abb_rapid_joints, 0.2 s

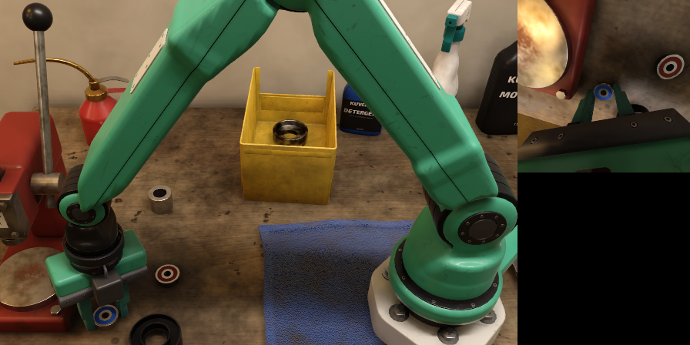R joints -47 32 113 31 -120, 305 323 16, 6 6 -100, -23 -97 -8, 34. Camera -155 485 648, 54 -53 -65, -70 -71 0
MoveAbsJ [-46.6,31.6,112.7,30.7,-119.9], vmax, fine, tool0;
g_MoveTo 34.4;

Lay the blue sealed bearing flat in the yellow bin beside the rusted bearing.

g_MoveTo 24.1;
